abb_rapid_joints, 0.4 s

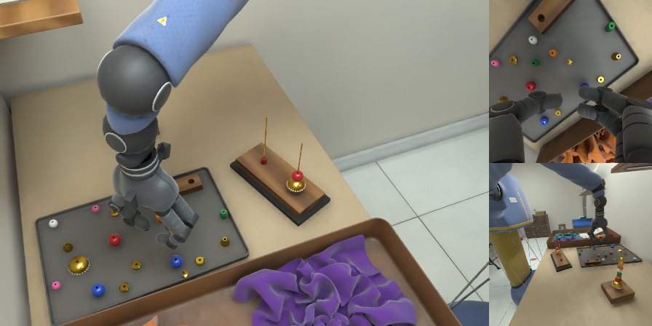R joints 102 24 -121 80 -66 16 -4, 901 -171 91, 0 0 -100, -87 50 0, 22, tips 0 -23 159, 15 21 160, -15 22 160. Torso joints 705. Base. Camera 807 324 820, -9 -66 -75, -99 13 1
MoveAbsJ [102.5,23.8,-121.0,79.7,-66.3,15.6,-4.0], vmax, fine, tool0;
g_MoveTo 22.4;
Set_thumb [0.0,-23.4,158.7];
Set_index [15.2,21.3,160.1];
Set_middle [-15.2,21.7,160.4];
Set_torso [705.2];
Set_base [0.0,0.0,0.0];

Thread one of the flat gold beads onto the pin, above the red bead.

MoveAbsJ [98.2,18.5,-122.3,69.0,-64.2,17.0,-7.8], vmax, fine, tool0;
g_MoveTo 22.5;
Set_thumb [0.0,-23.2,158.6];
Set_index [15.2,21.4,160.1];
Set_middle [-15.2,21.4,160.4];
